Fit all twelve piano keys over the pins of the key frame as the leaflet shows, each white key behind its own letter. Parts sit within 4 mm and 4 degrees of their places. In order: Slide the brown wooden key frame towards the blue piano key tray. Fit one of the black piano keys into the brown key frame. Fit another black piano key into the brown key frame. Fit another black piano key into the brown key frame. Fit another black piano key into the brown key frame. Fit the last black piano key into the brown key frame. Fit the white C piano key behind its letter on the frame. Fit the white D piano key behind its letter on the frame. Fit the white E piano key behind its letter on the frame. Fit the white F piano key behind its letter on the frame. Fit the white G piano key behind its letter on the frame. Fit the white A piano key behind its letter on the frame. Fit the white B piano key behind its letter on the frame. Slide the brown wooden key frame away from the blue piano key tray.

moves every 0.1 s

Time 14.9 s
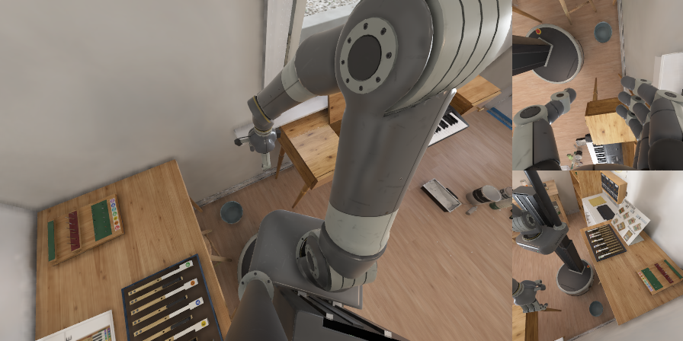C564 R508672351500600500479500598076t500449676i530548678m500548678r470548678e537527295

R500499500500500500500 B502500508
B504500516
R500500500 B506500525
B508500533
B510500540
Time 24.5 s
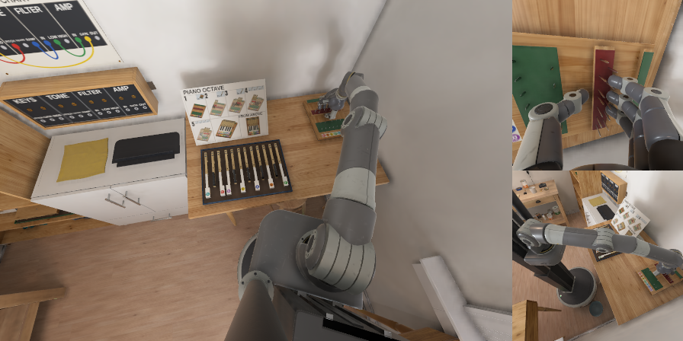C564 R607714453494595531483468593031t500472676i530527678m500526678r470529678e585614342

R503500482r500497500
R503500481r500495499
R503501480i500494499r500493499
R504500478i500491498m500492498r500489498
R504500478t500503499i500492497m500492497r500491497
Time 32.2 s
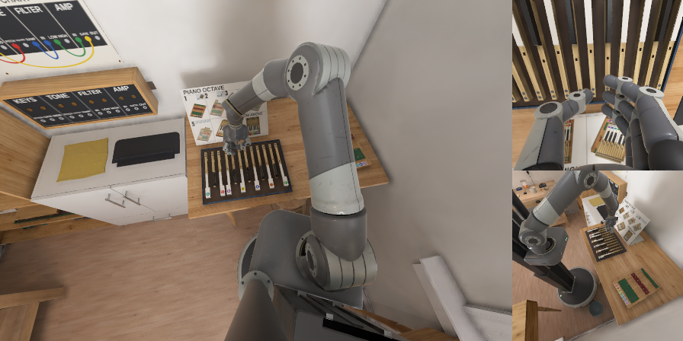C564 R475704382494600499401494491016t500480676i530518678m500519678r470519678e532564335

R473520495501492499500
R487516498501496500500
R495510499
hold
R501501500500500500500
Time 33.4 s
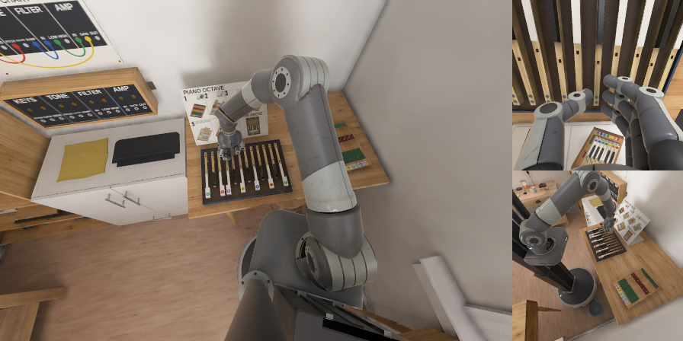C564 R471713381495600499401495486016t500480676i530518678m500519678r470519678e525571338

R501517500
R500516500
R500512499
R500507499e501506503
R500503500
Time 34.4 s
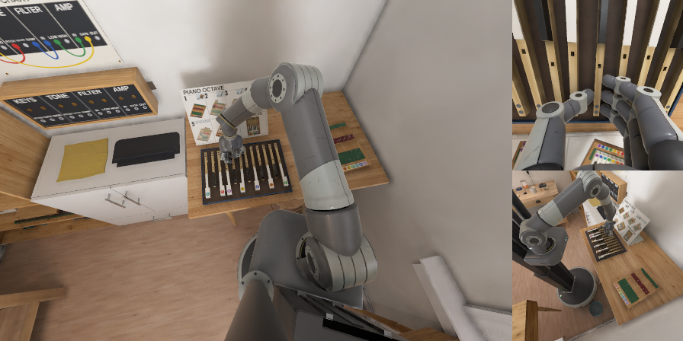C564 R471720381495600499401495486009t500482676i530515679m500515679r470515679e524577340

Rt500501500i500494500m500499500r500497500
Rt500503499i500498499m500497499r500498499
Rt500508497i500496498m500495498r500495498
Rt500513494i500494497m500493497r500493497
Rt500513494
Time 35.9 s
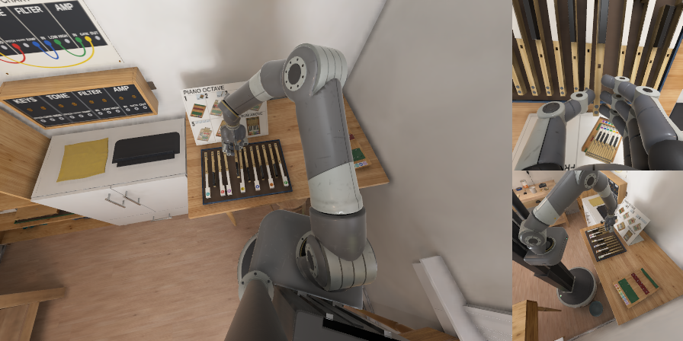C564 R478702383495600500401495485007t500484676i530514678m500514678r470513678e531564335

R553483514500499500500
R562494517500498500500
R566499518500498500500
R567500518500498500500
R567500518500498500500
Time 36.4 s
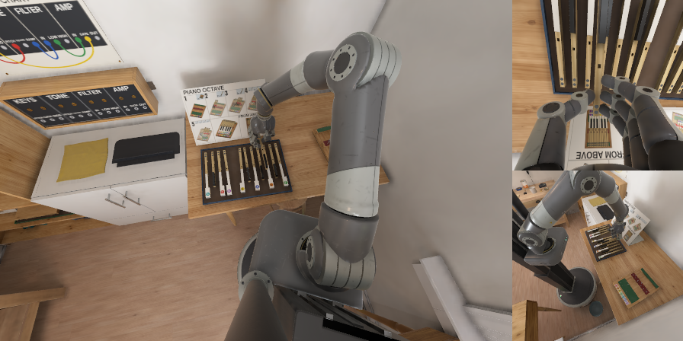C564 R512699391494600500402494481007t500484676i530514678m500514678r470513678e552560333

R567500518500498500500
R567499518501498500500
R567500517501498500500
R566500517
R566500518500498500500
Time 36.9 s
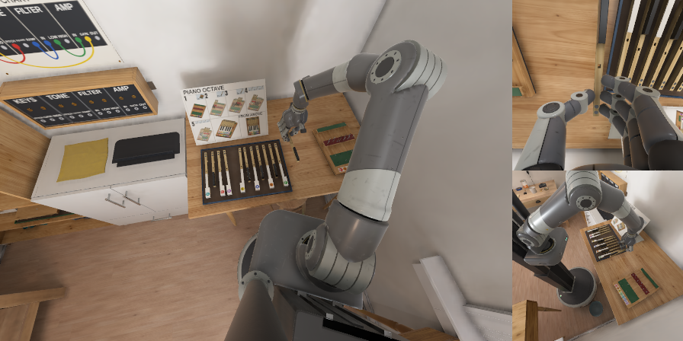C564 R549699401494600501403494478007t500484676i530514678m500514678r470513678e574562331

R566499518501498501500
R567499518501498501500
R567500518501498500500
R566500518
R561500516501499500500
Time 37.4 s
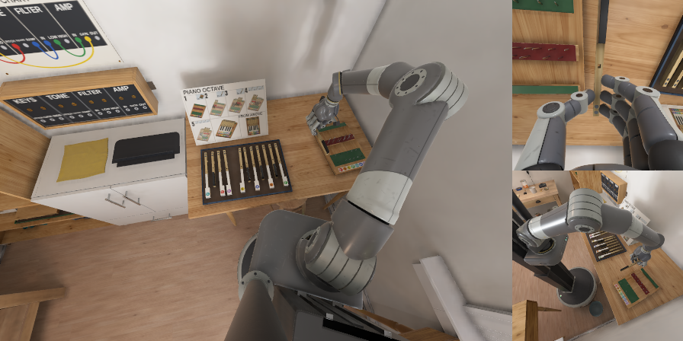C564 R585698410492600502404493474007t500484676i530514678m500514678r470513678e591572328

R553500514501498500500
R538502510
R522505506
R509507503
R502507501
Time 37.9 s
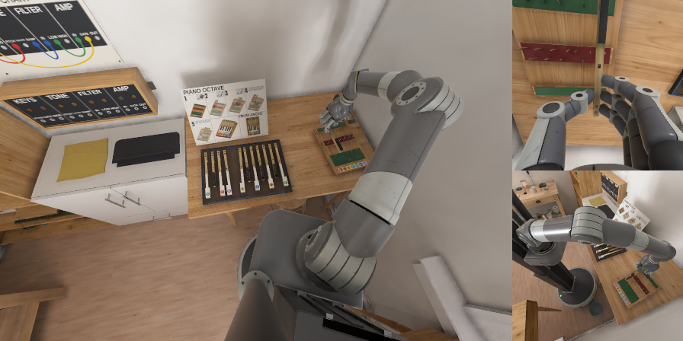C564 R600701414492600502404493472007t500484676i530514678m500514678r470513678e598580328

hold
hold
hold
hold
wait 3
R500501499500499501500
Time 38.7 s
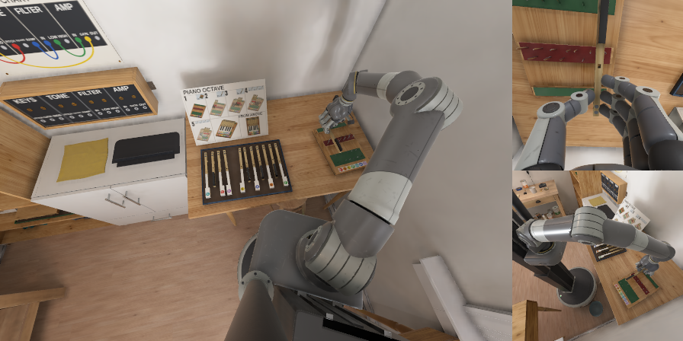C564 R600701414492600503404493472007t500484676i530514678m500514678r470513678e597581329

R500502499500499502500
R501504499500499502500
R501507500
R500510500
R500511500
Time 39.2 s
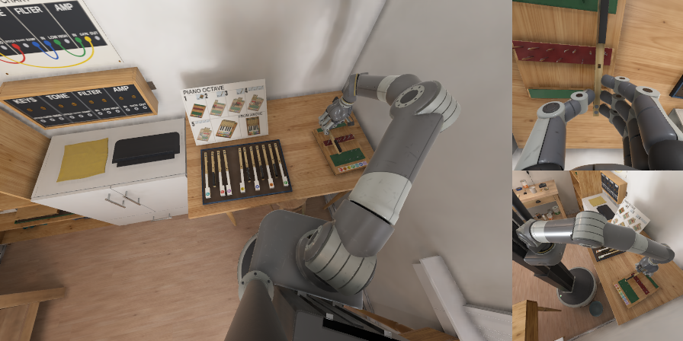C564 R600704414490599503405491471007t500484676i530514678m500514678r470513678e599583329

R500510499501500501500
R500508499502500501500
R500505499503500501500
R500502499
R500501499502500500500
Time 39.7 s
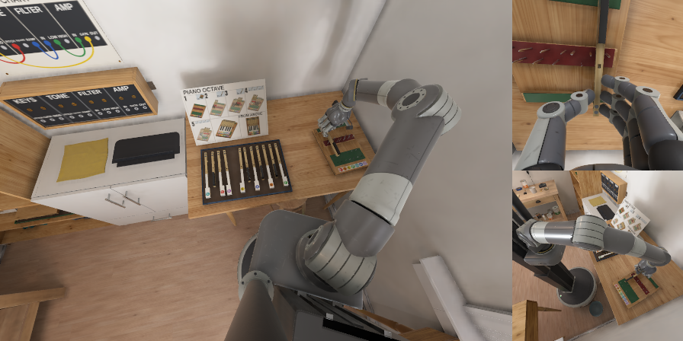C564 R600708414488599506405491470007t500484676i530514678m500514678r470513678e601585328

hold
hold
hold
R501499500500501500500
R501500500
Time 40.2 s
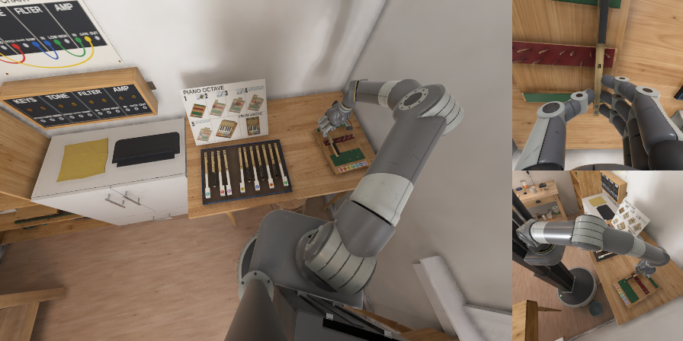C564 R600708414489599507405491471007t500484676i530514678m500514678r470513678e601584327

R500502500499501500500
R500504500
R500506500500500500500
R500506500t500510496i500496499m500494498r500494498
Rt500503499i500498500m500498500r500498500
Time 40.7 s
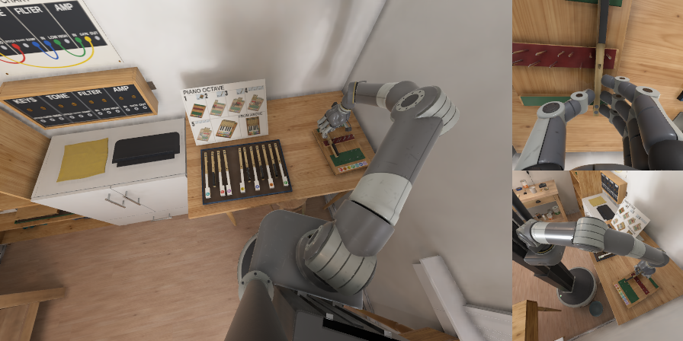C564 R600711414489599506405491472007t500484676i530514678m500514678r470513678e601586328

Rt500499500i500501500m500501500r500501500
Rt500498500i500502500m500502500r500502500
Rt500497499i500503499m500503499r500503499
Rt500497500r500503500
Rt500498500m500502500r500502500
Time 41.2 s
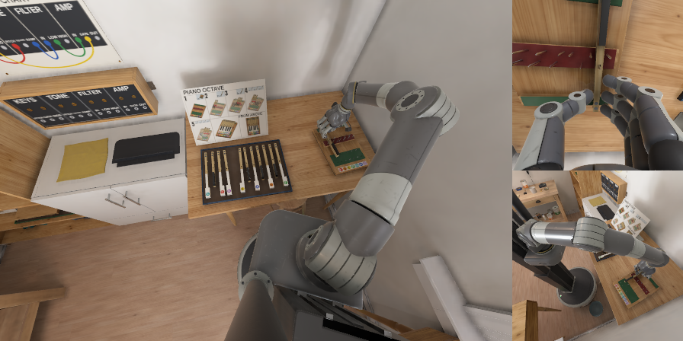C564 R600711414489599506405491472014t500480676i530517678m500517678r470517678e601586328

Rt500499500m500502500r500502500
Ri500501500
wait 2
R500492500
R499484499
R494479497
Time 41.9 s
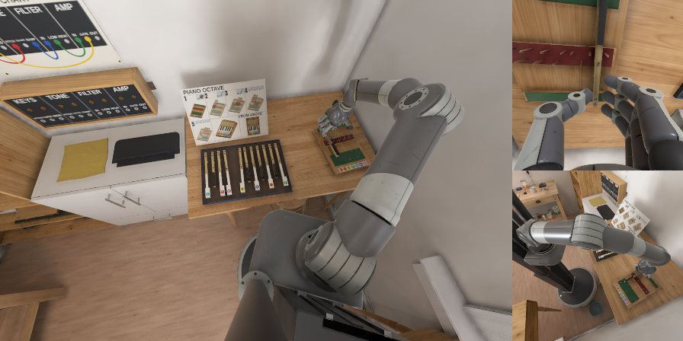C564 R600706413489599507405491472016t500480675i530518678m500518678r470518678e601583327

R486479495499501500500
R471487491499502499500
R455496486499502499500e485479500
R442500481498502499500e479479502
R437499478498503499500e472477504
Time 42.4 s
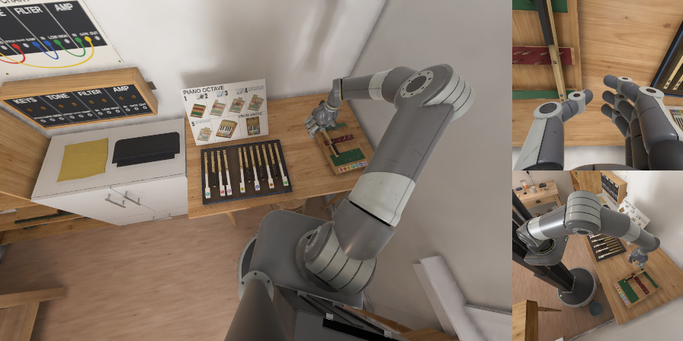C564 R577702406490599505403492475016t500480676i530518678m500518678r470518678e594572327

R434499477497503498500e467479506
R434499478497503498500e464482507
R433500478498504499500
R434501478498504499500
R437504478497503499500
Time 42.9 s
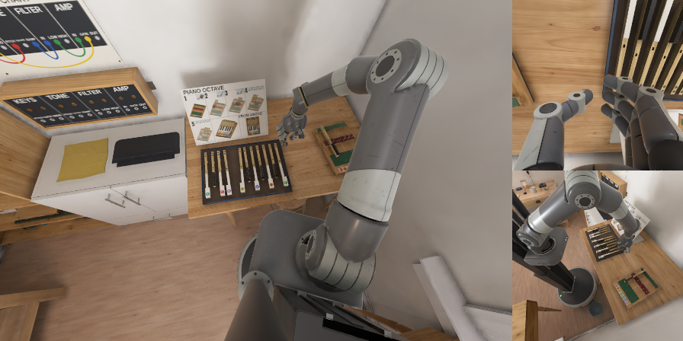C564 R541702394494600502402494483016t500480675i530518678m500518678r470518678e573561330

R442509480497502499500
R455517485498502499500
R471523490
R486520495
R495512498
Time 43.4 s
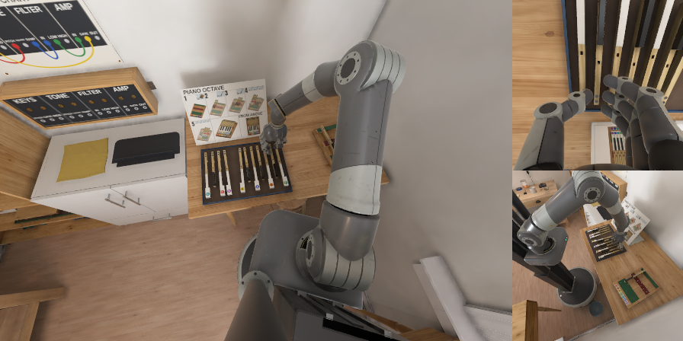C564 R523711388495600499401495485016t500480675i530518678m500518678r470518678e559565336

R499504500
hold
R501500500
hold
hold
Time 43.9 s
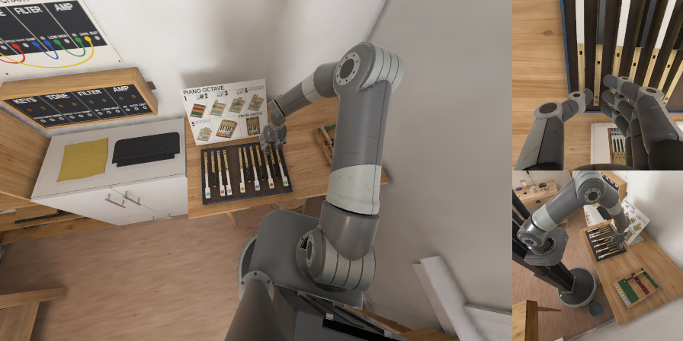C564 R523712388495600499401495485016t500480675i530518678m500518678r470518678e559566336

hold
R500502500
R500505500
R500509500500501500500
R500513500
R500514500
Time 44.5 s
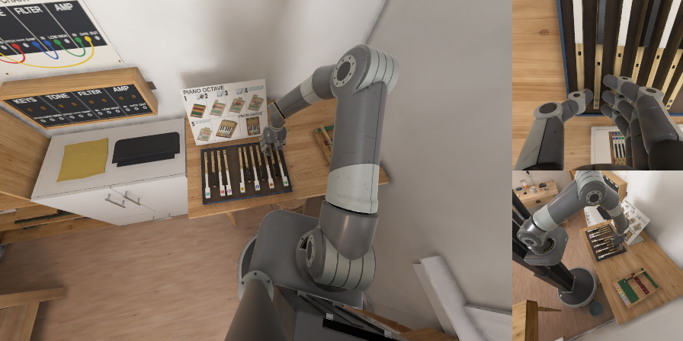C564 R523716388495600499401495486016t500480675i530518678m500518678r470518678e558568338

R500514500
R500510500
R501507500t500498501
R500503500
hold
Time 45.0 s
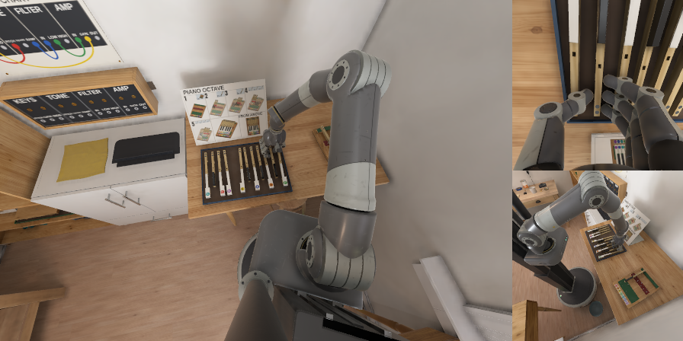C564 R523721388495600499401495486015t500480676i530518678m500518678r470518678e558572340

Ri500501501
Rt500504500i500496501m500495500r500495500
hold
Rt500505500i500495500m500495500r500495500
Rt500501500i500494500m500495500r500494500
Ri500498500m500499500r500499500
Rt500505498i500497499m500498499r500497499
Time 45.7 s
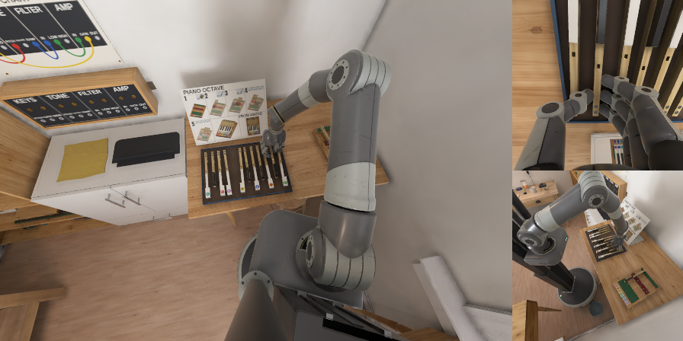C564 R523720388495600499401495486009t500481676i530514679m500514679r470513679e558571340

Rt500511496i500496498m500496498r500496498
Rt500514494i500494497m500494497r500494497
Rt500513495
Ri500493497m500494498r500493497
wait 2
R500494500
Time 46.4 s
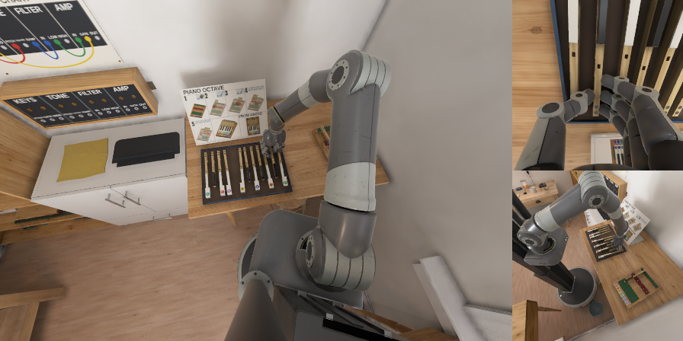C564 R523721388495600499401495486007t500483675i530513678m500513678r470513678e558572340

R500485500
R503468501
R509456503
R522458508500499500500
R536470512500498500500
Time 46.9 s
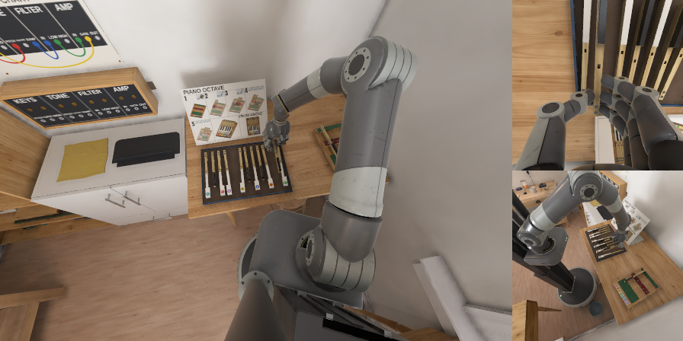C564 R528704390495600500401495485007t500483675i530513678m500513678r470513678e562561333

R551485518500497501500
R561495521500497501500
R565500522500497501500
R565500522501497501500
R565500522501497500500
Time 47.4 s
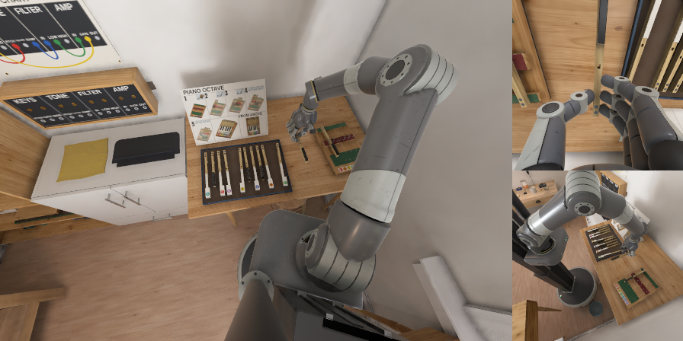C564 R560700401493600501402494479007t500483675i530513678m500513678r470513678e581565329

R565500522501497500500
R565500522501497500500
R564500522501497500500
R560500520501497500500
R553501517501498500500
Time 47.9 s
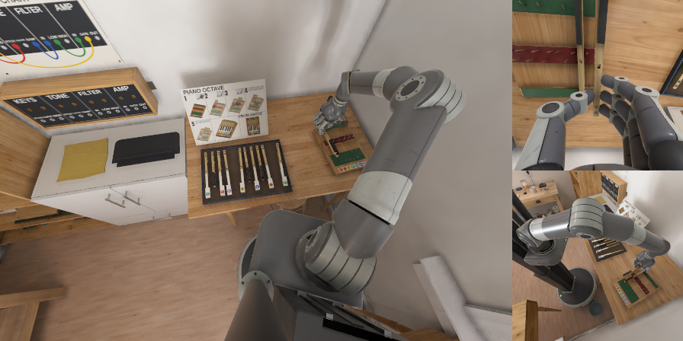C564 R595700412492600501404493473007t500483675i530513678m500513678r470513678e595577328

R537504512
R522507508501499499500
R508508504
R502507501
R500504500
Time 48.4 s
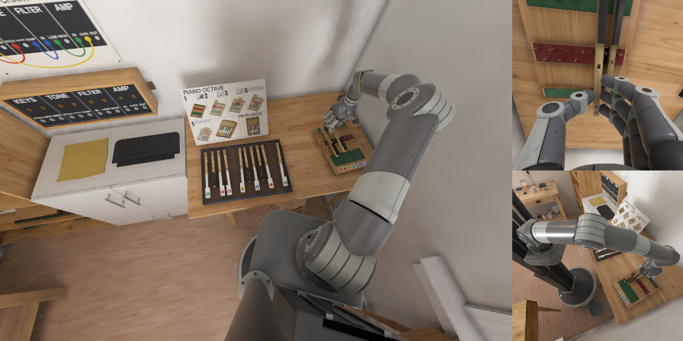C564 R607703416493600502404493472007t500483675i530513678m500513678r470513678e599585330

hold
hold
hold
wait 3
R500500499501500501500
R500501499
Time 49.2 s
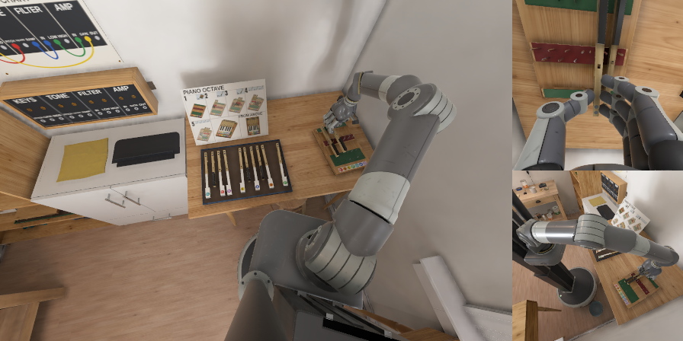C564 R607704416492600503404493472007t500483675i530513678m500513678r470513678e599585329

R500503499
R500505499
R500507499500501500500
R500507499501501500500
R500507499502500501500
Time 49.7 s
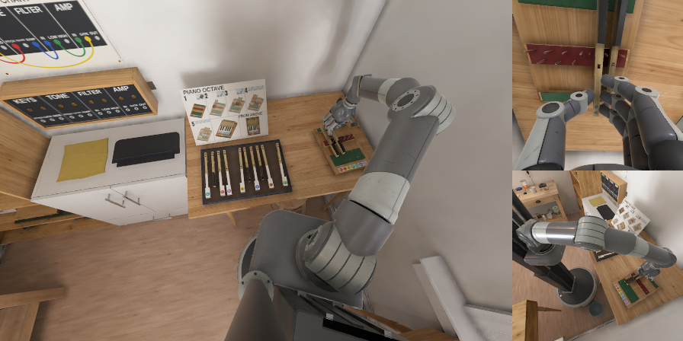C564 R607707416492600504404493472007t500483675i530513678m500513678r470513678e600587329

R500505500503500501500
R501503500503500501500
hold
R500500499501500500500
hold
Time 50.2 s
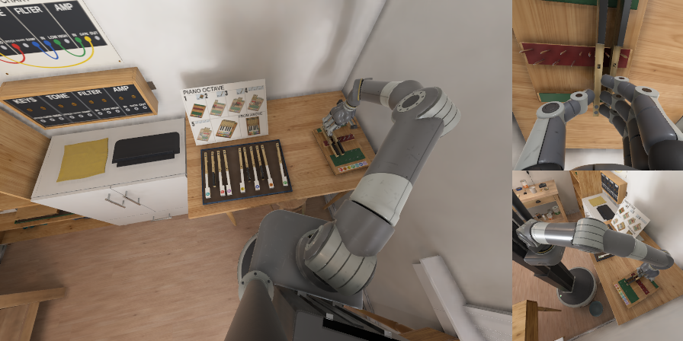C564 R607708415491599508404493472007t500483675i530513678m500513678r470513678e602586328

hold
hold
R500500500
R500500500500499500500t500509497i500495498m500495498r500495498
Rt500503499i500498499m500498499r500498499
Rt500499500i500501500m500501500r500501500
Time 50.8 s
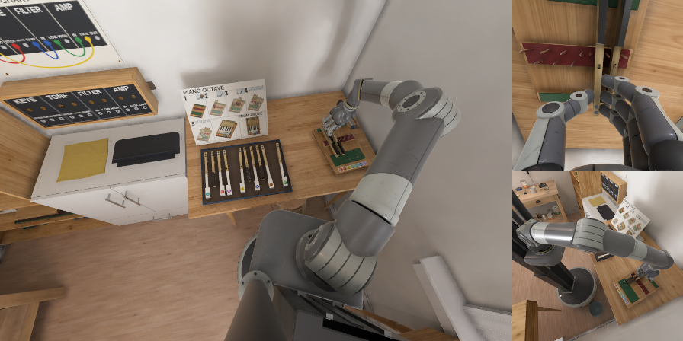C564 R607708416491599508404493471008t500483676i530514678m500514678r470514678e602586328

Rt500498500i500502500m500502500r500502500
Rt500497500i500503500m500503500r500503500
hold
Rt500499500i500504500m500503500r500503500
Ri500502500
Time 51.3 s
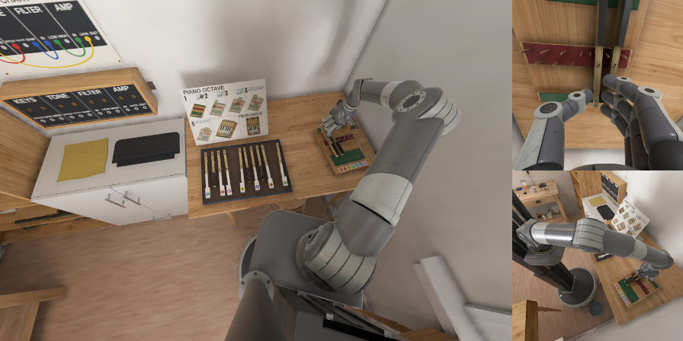C564 R607708416491599508404493471015t500480676i530518678m500518678r470518678e602586328

Rr500502500
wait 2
R499493500
R498486499
R490484497
R479488494499501500500
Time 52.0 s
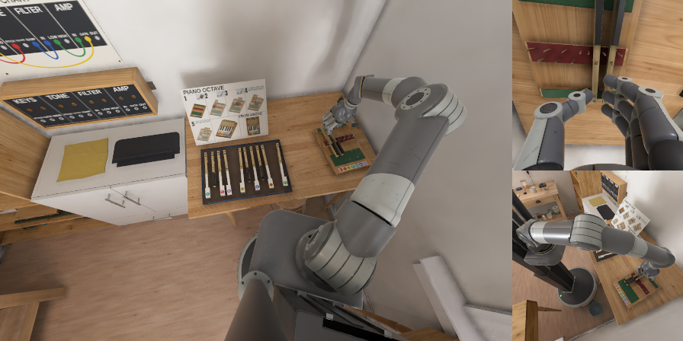C564 R605704415491599508404493471015t500480676i530518678m500518678r470519678e601582327

R463493492
R450497489499501500500
R440499485499501499500
R437500484499502499500
R435500484
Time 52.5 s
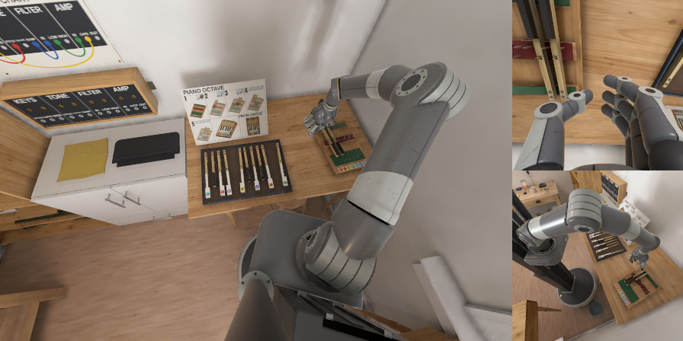C564 R578702409492599507404494474015t500480676i530518678m500518678r470519678e590570328

R435500484498501500500
R436500484498501500500e470488507
R435500484499502500500e469490506
R435500484499502500500
R436500484498501500500
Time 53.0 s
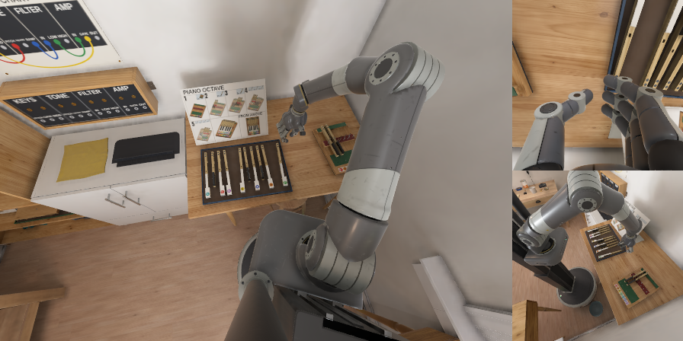C564 R542702400493600505403494477015t500480676i530518678m500518678r470519678e572563332

R435500484498501500500
R436500484499502500500
R435499483499502500500
R436499484499501500500
R436500484499501500500
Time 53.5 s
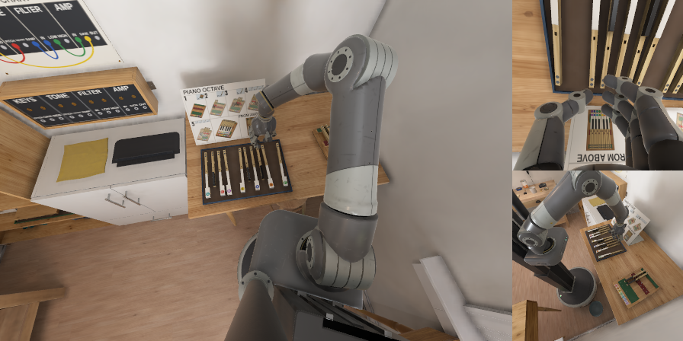C564 R506702392494600503402494480015t500480676i530518678m500518678r470519678e550561334

R436500484499501499500
R435500484499501499500
R435500485499502500500
R436500484
R437501484499501500500
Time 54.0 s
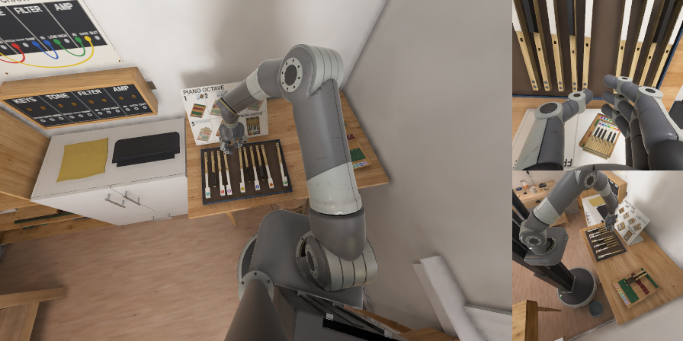C564 R470702383495600501402495483015t500480676i530518678m500518678r470519678e527565334

R440505485499501500500
R445511486499502500500
R459519490
R474523493
R488518497500500501500
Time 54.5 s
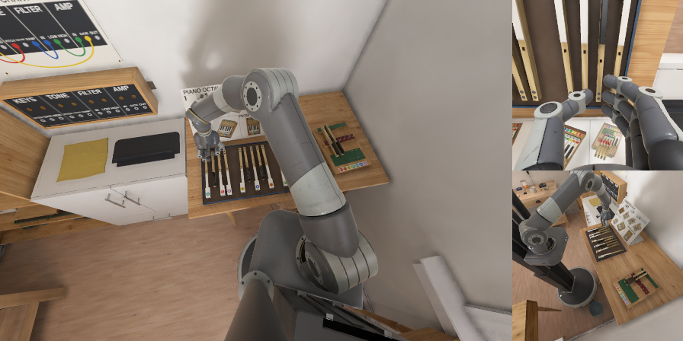C564 R445710377496600499401496486015t500480676i530518678m500518678r470519678e509576334

R497510500
R501504500
hold
R500500500
hold
hold
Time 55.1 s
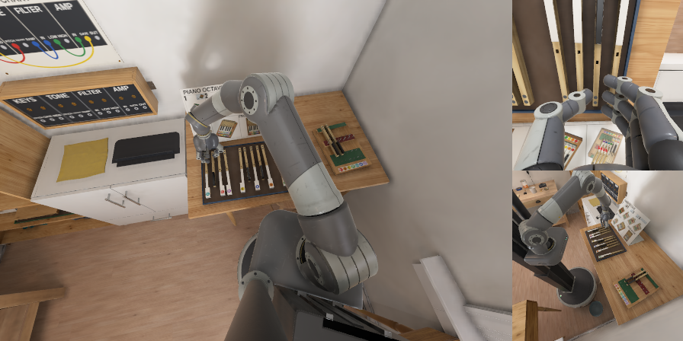C564 R444712377495600499401495486015t500480676i530518678m500518678r470519678e508578334

hold
R501501500
R501504500
R501509500
R500512499
R500513499
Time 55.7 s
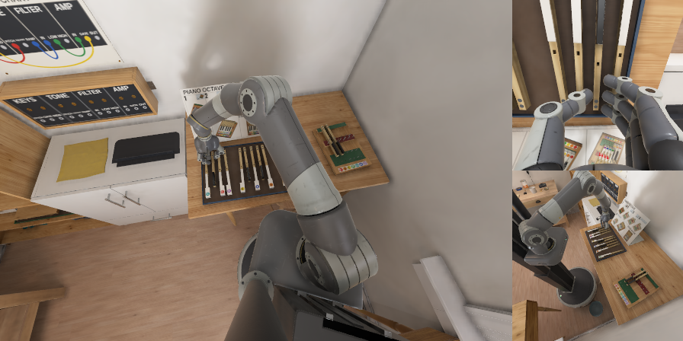C564 R444717377495600499401495486015t500480676i530518678m500518678r470519678e507581335

R500512500
R501509500
R501506500t500499500
R500503500
Ri500501500
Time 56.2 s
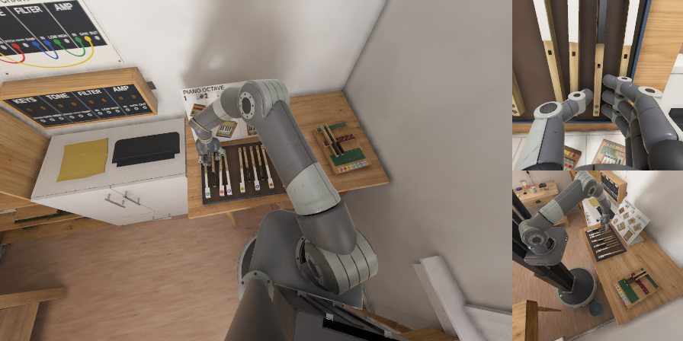C564 R444720377495600499401495486015t500480676i530518678m500518678r470519678e506584336

hold
Rt500505500i500495500m500495500r500495500
hold
Ri500495500m500495500r500495500
Rt500499500i500499500m500495500r500494500
Rt500503499i500498499m500498499r500498499
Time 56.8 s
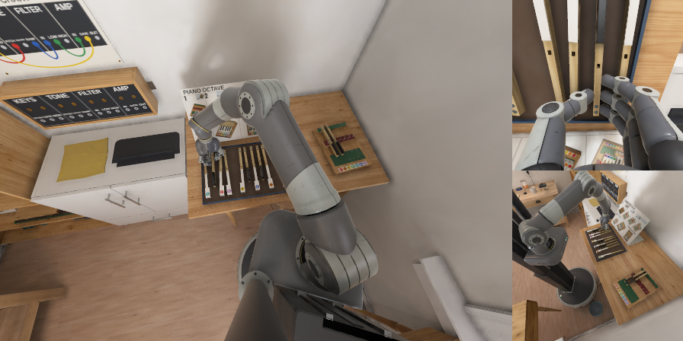C564 R444720377495600499401495486009t500481676i530514679m500514679r470514679e506584336

Rt500508497i500496498m500497498r500497498
Rt500513495i500494498m500495498r500496498
Rt500514495i500494498m500495498r500495498
Ri500493498m500494498r500494498
Rt500512495
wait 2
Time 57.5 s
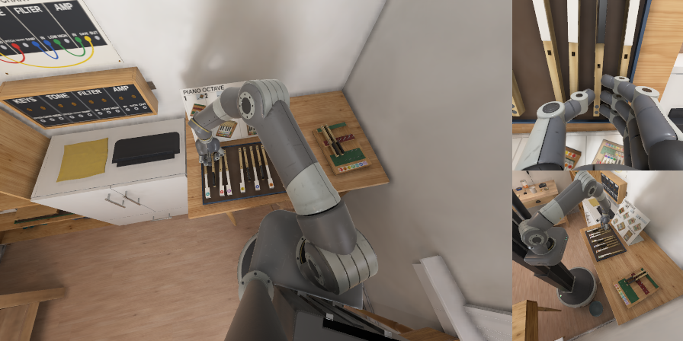C564 R444720377495600499401495486007t500484676i530513678m500514678r470514678e506584336

R500494500
R501485500
R503468501
R509456502500499500500
R522458506
